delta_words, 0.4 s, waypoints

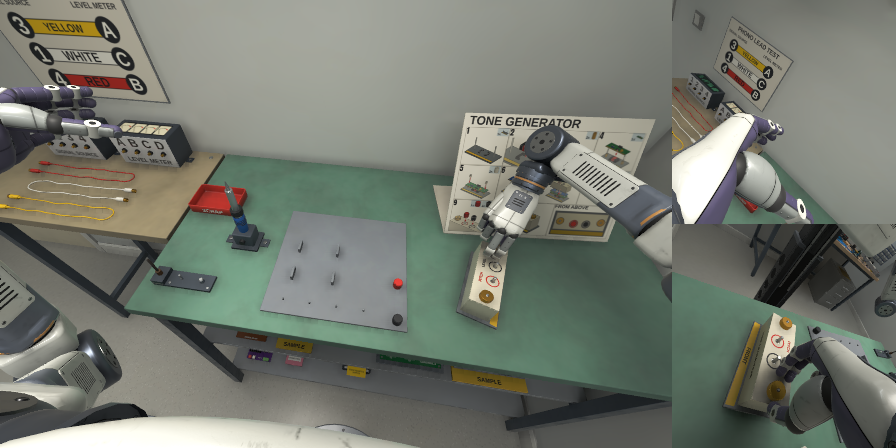R 362 515 372, 0 100 0, -64 0 -77, 33, tips 15 23 124, 23 71 125, 7 71 125, -10 40 66, -21 39 60. L -335 200 372, 67 33 67, 69 6 -72, 96, tips 15 12 123, 21 -106 124, 4 -106 125, -13 -107 122, -28 -104 102. Base. Camera 1446, 0 76 65, 100 0 0

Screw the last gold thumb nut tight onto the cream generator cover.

R right 3 near 1 tipaway 0 open 1t500500500i500500500m500500500r500500500l500500500 L right 0 B500500500
